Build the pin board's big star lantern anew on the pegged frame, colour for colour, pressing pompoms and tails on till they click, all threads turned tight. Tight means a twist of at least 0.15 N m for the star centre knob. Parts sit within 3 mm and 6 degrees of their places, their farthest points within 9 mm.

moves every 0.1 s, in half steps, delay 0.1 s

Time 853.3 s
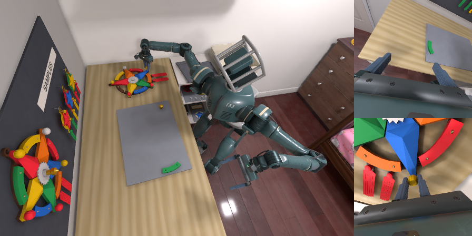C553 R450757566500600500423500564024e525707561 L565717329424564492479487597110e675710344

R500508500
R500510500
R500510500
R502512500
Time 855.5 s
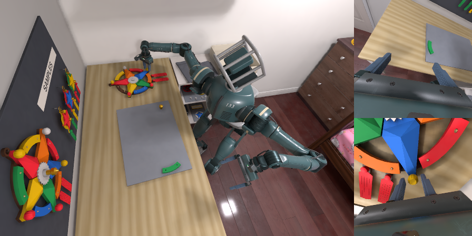C553 R450759566500600500423500564040e525707561 L565717329424564492479487597110e675710344

R507442470500490500500e504496500
R514454439498478500500e510502503
R520478409498468500500
R524494396500462500500
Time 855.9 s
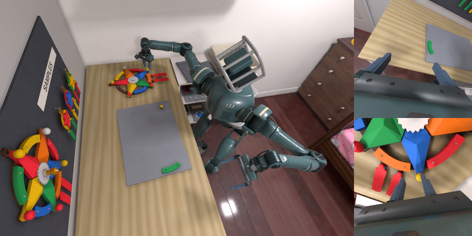C553 R452749557500600500416500554040e526707562 L565717329424564492479487597110e675710344

R526502392500460500500
R526500390498460500500e498506500
R526500392498460498500e486508497
R524500392498460498500e476504494
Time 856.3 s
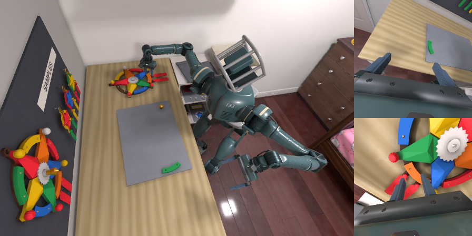C553 R458749536499600501404499529040e528707562 L565717329424564492479487597110e675710344

R524502392498462498500e469502491
R526502392498462500500e465500489
R526500392498460500500e457504486
R526500392498460500500
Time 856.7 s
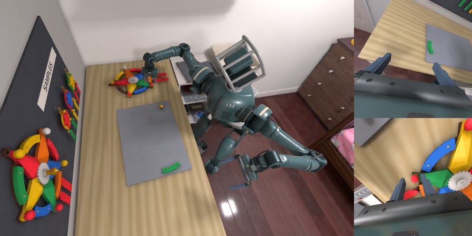C553 R463749513500600501400500501040e522707561 L565717329424564492479487597110e675710344

R526500392498462500500
R526500392498462498500
R526500392498460498500
R526500394500460500500
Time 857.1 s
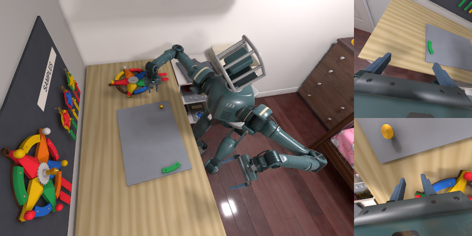C553 R469749491500600500404500473040e510707555 L565717329424564492479487597110e675710344

R526500394500462500500
R526500394498462500500
R526502394498462500500
R526500394498460500500
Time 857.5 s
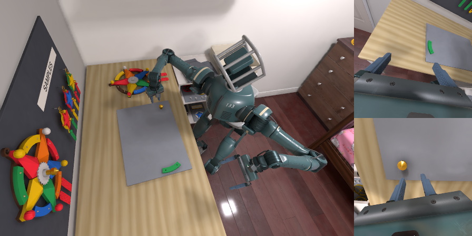C553 R474749469500600500415500447040e493708543 L565717329424564492479487597110e675710344

R526500392500460500500
R526502394500462500500e433502398
R526502394500462500500e443500394
R526500394498460500500e452498391
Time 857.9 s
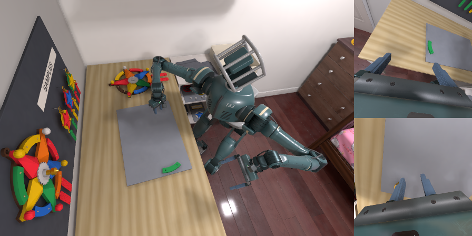C553 R480749447500600501433500426040e478710524 L565717329424564492479487597110e675709344

R526500394498460500500
R526500394498462500500
R526500394500462500500
R526502394500460500500
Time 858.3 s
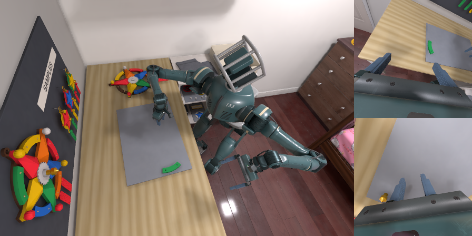C553 R485749425500600500457500410040e470710500 L565717329424564492479487597110e675710344

R526502394498460500500
R526502394498462500500
R526500394498462500500
R526500394498462500500
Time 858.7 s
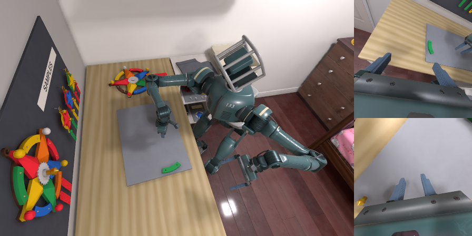C553 R491749403500600501484501401040e469710476 L565717330424564492479487597110e675710344

R526500394498460500500
R524500394498460502500
R524500394498462502500
R524500394498462502500
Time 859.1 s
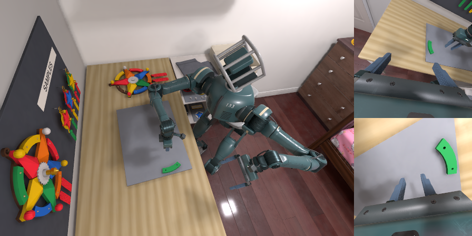C553 R497749381500600500512500401040e475709455 L565717329424564492478487597110e675710344

R524500396498462500500
R521502405498464500500
R517506419498470502500
R509514447498480502500
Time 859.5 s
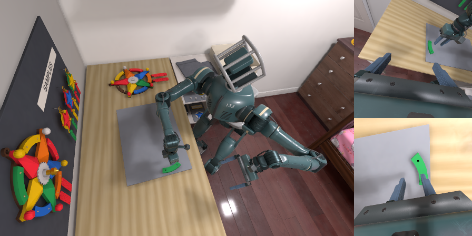C553 R502750361501600501538500407040e488707436 L565717329424564492478487597110e675710344

R502520474
R499516492500498500500
hold
hold
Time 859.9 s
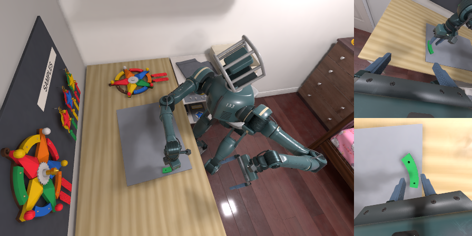C553 R503753355500600501544500410040e494708429 L564717330424564492479487597110e675710344

hold
hold
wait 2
R500512500
R500524500
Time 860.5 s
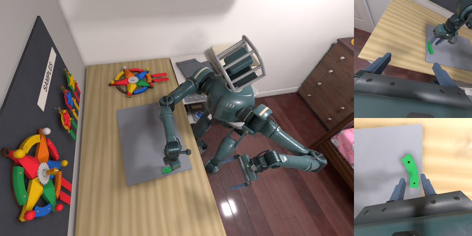C553 R503753355500600500543500410040e494708429 L565717329424564492479487597110e675710344

R502538500
R502544500
R502542500
R500532502
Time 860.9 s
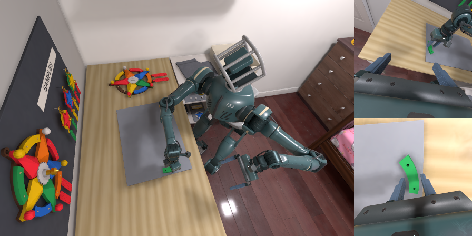C553 R503761355500600501543500410040e494711429 L565717329424564492479487597110e675710344

R500518500
R500508500
R500504500
hold
hold
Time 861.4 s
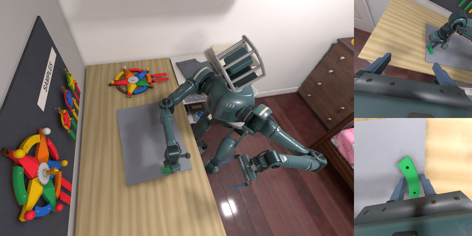C553 R503764355500600500543500410040e493713430 L565717330424564492479487597110e675710344

R500504500500502500460
hold
hold
hold
hold
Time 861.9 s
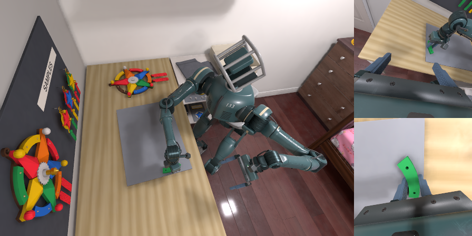C553 R504764355500600500543500410028e493714430 L565717329424564492479487597110e675710344

hold
R498496502
R498484502
R498460502
R498436504
